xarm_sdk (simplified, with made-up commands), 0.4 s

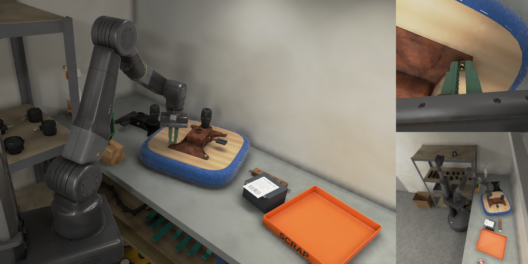R 484 230 1035, 0 0 -100, -92 40 0, 10. Base. Camera -21 -822 1711, 45 76 -47, 88 -46 9
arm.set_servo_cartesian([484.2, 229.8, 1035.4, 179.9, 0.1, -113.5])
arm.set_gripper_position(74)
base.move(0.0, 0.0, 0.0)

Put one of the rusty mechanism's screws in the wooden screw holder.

arm.set_servo_cartesian([507.6, 199.5, 1065.1, 180.0, 0.1, -120.2])
arm.set_gripper_position(52)
base.move(-0.1, -0.1, 0.0)
